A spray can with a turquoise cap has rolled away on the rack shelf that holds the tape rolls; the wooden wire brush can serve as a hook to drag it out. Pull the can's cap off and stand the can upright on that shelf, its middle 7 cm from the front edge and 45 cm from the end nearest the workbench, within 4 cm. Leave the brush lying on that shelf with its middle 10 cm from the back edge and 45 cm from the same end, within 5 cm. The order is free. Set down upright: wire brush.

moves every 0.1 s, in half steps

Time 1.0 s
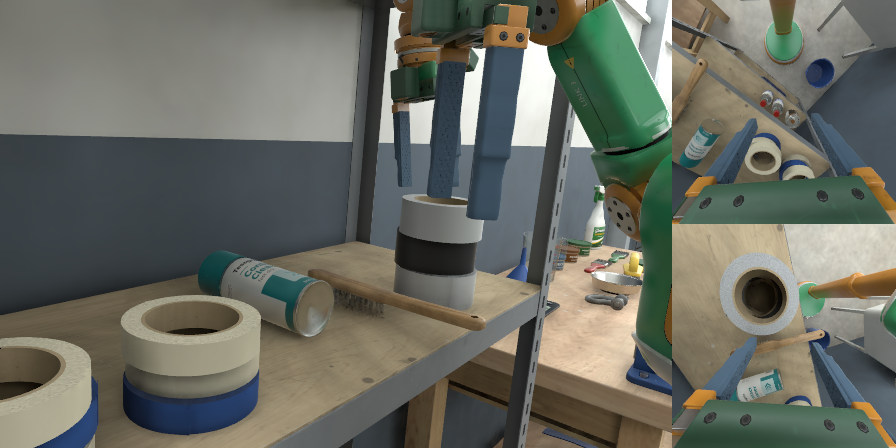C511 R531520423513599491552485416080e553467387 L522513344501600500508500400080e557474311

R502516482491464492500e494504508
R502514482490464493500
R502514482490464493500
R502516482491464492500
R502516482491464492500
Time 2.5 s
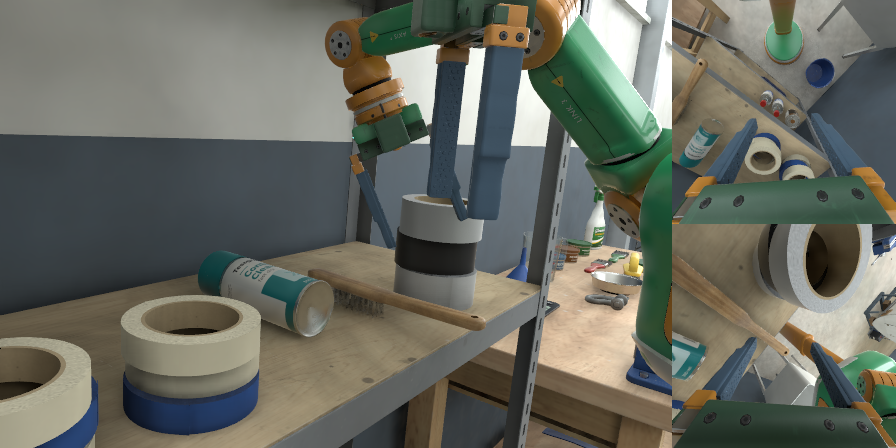C511 R530533412545589495589455501080e545474383 L522513344501600500508500400080e557473311

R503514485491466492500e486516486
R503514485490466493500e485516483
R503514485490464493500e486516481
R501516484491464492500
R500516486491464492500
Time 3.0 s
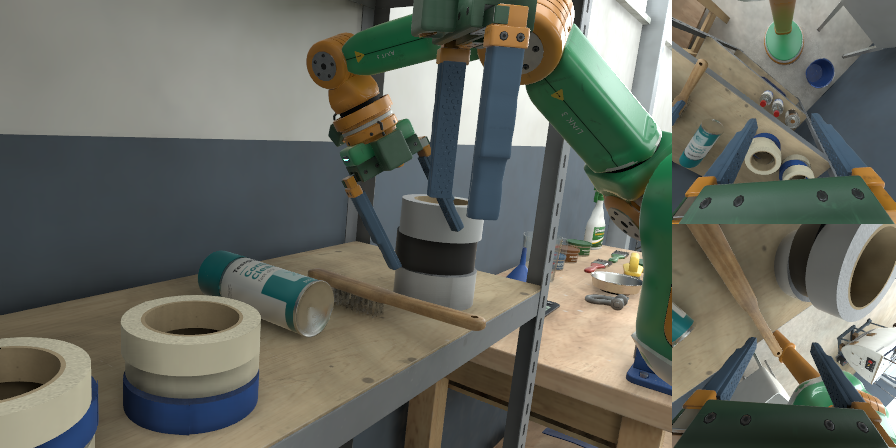C511 R530537408552586504580450533080e542477378 L522513344501600500508500400080e557474311

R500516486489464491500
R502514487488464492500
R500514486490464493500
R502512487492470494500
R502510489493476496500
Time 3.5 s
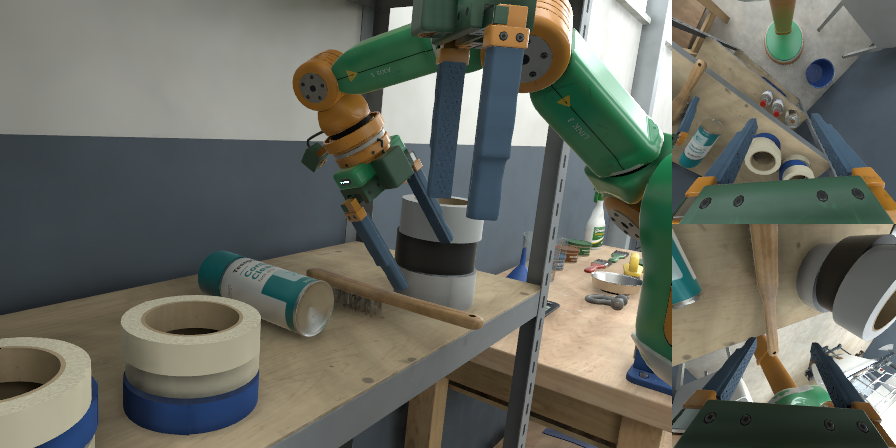C511 R530540405555582513562449560080e541479374 L522513344501600500508500400080e557474311

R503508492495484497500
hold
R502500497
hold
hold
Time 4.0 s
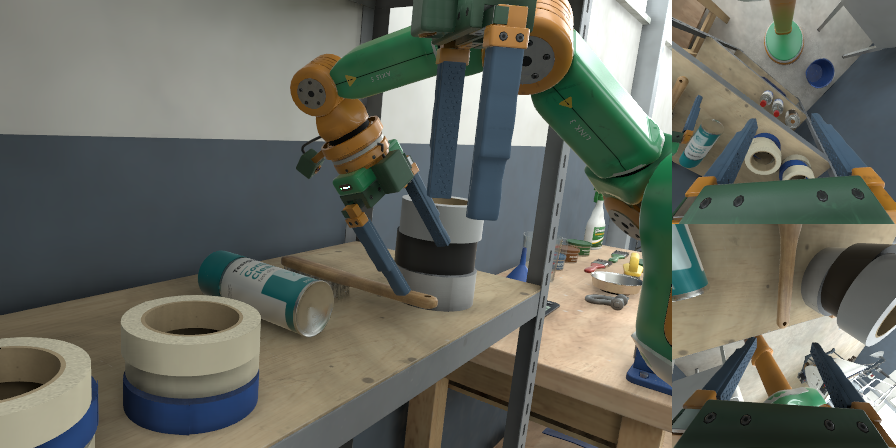C511 R529541404555582514558450564080e541480373 L522513344501600500508500400080e557474311

R502500501502500501468
R491498518504496508500
R477498535506490513500
R469498547508486517500
R470500545509488515500e491508503
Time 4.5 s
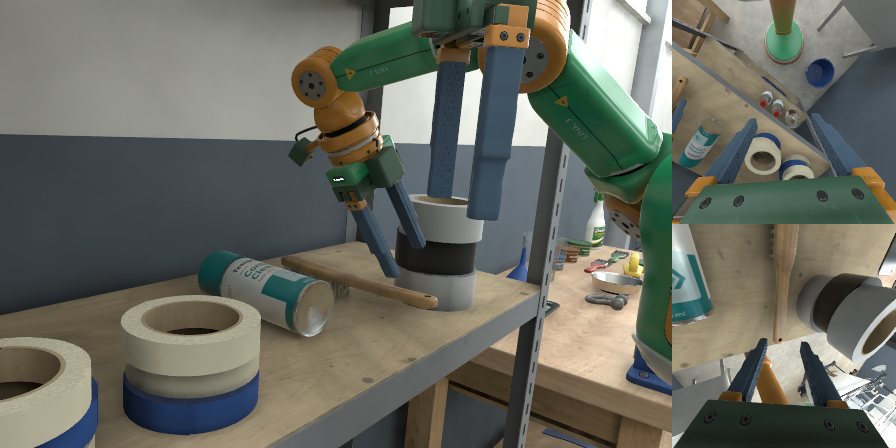C511 R524541412546586521559452566048e541480375 L522513344501600500508500400080e557474311

R482498527505492511500e491510499
R494498508
hold
hold
hold
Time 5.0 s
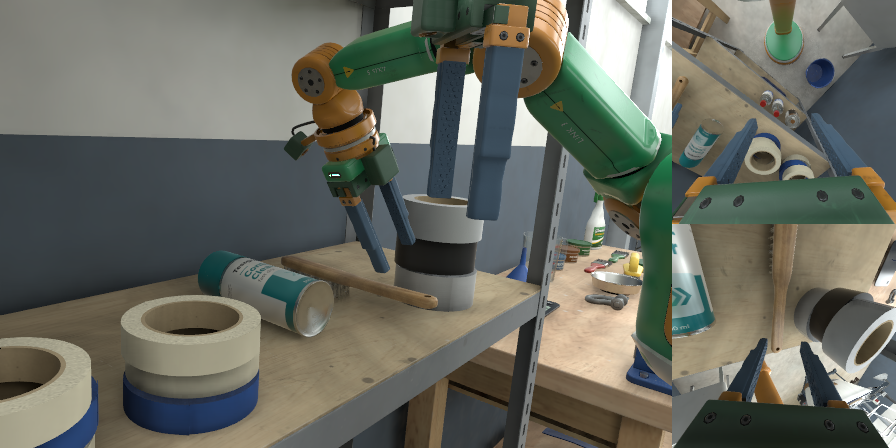C511 R522541415543587524558453566048e540480374 L522513344501600500508500400080e557474311

hold
R504500498
R505500496
hold
hold
hold
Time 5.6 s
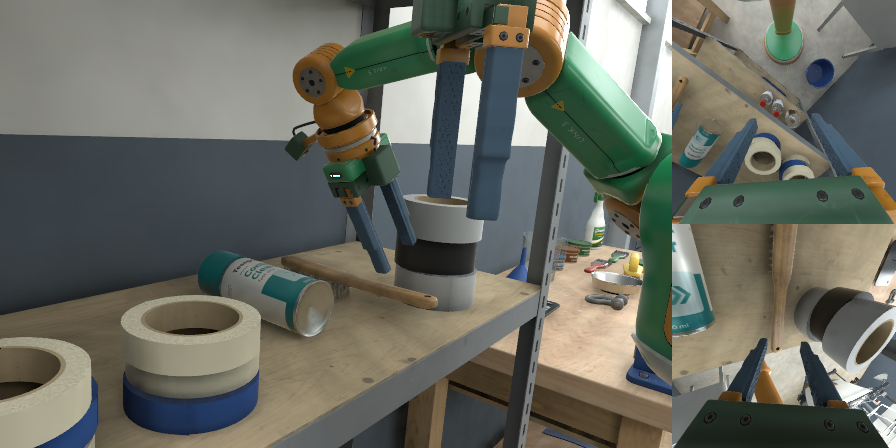C511 R522541414543587524558453566048e541480374 L522513344501600500508500400080e557474311

R506512502502500501500
R506524506503498502500
R506532509504498505500
R505536511504498505500
R505540511504496505500
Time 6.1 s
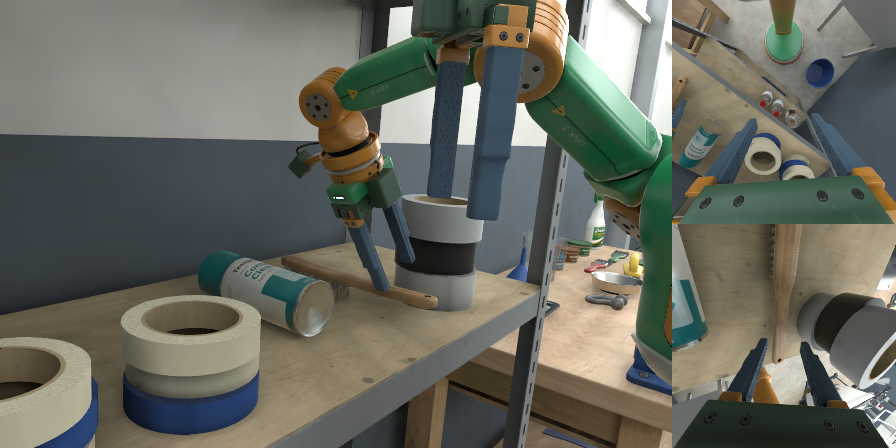C511 R523548417541587526559453566048e540482372 L522513344501600500508500400080e557474311

R506538509504496505500
R504532508504498505500
R504524505
R503512502502498501500
R503502499502498501500
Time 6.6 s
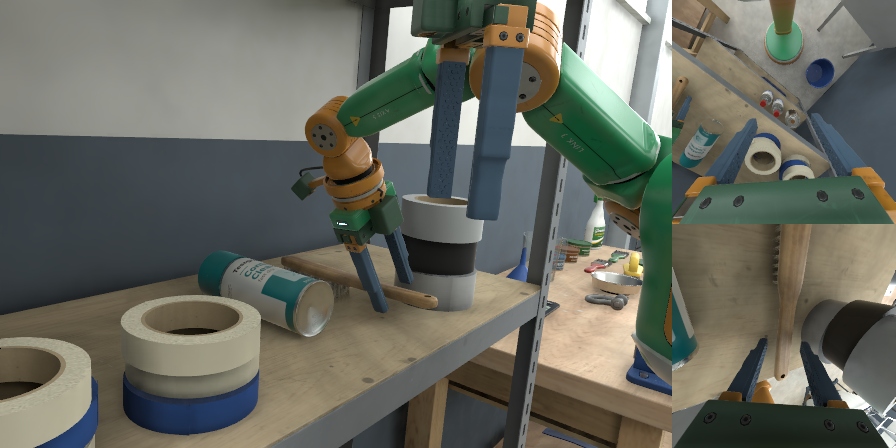C511 R523555419538588529558453566048e539484371 L522513344501600500508500400080e557474311

hold
hold
R504500498500500500460
R504500498500500500460
R504500498500500500460
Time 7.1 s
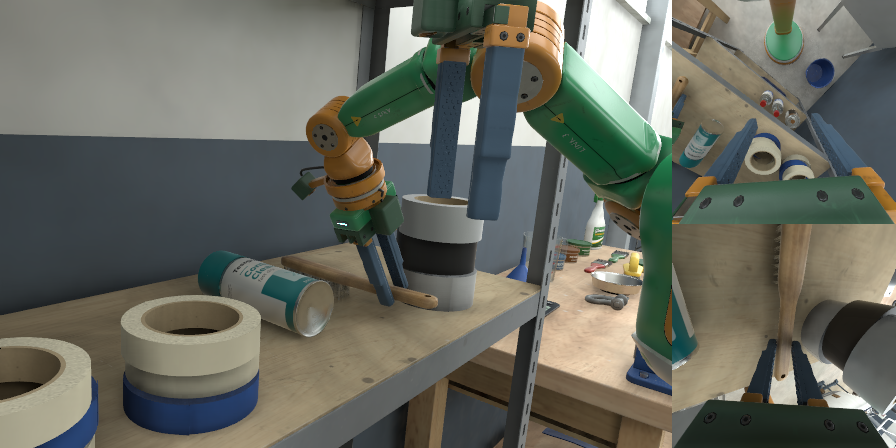C511 R523555419538588530558453566022e539484371 L522513344501600500508500400080e557474311

hold
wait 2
R499470494
R493440493
R485422497502492501500
R475422505502482501500e511480517
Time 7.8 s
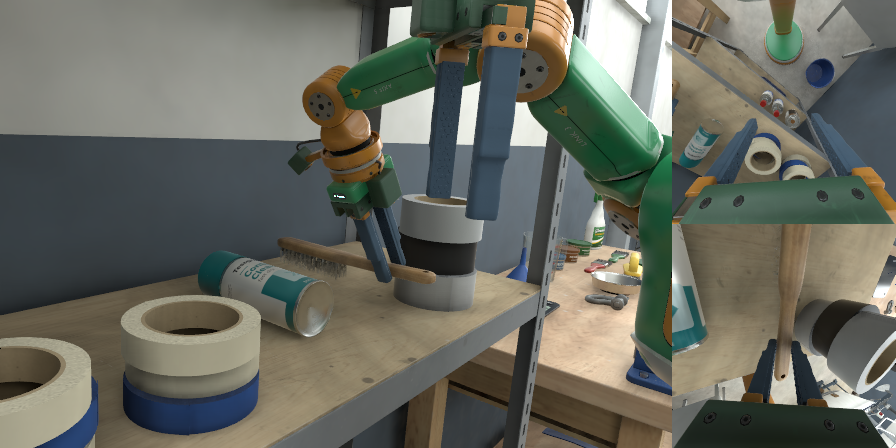C511 R521545418537588530557453567022e541481371 L522513344501600500508500400080e557474311

R467442514502472501500
R461468522500466500500
R460486529502464501500
R460494529502464501500e487512508
R461496527502462501500
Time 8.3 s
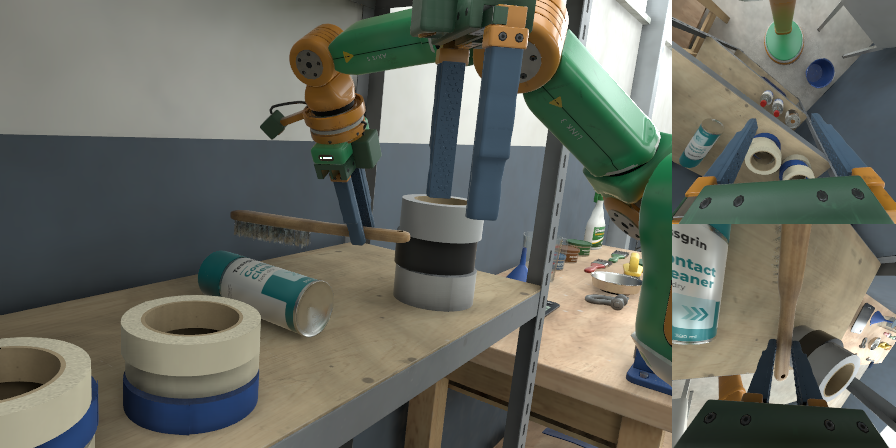C511 R511537424527588539535453581022e540480376 L522513344501600500508500400080e557474311

R460494524502462501500
R460494524503462502500e492510509
R462494525503464502500e492512509
R462494525502464501500e492512512
R460494524501464503500e490510515
